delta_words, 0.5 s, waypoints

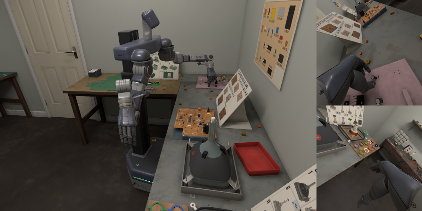R -149 523 717, 0 100 0, 14 0 -99, 96, tips 15 -12 123, 21 106 124, 4 106 125, -13 107 122, -28 104 102. L 445 656 1679, 0 100 0, 2 0 100, 16, tips 15 -26 124, 15 -69 125, 6 -44 74, -10 -40 66, -21 -39 60. Base. Camera 1443, -3 46 89, 100 6 0

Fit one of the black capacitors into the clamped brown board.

R right 0 L right 2 down 16 away 3 tipaway 0 open 1t500500500i500500500m500500500l500500500 B500500500
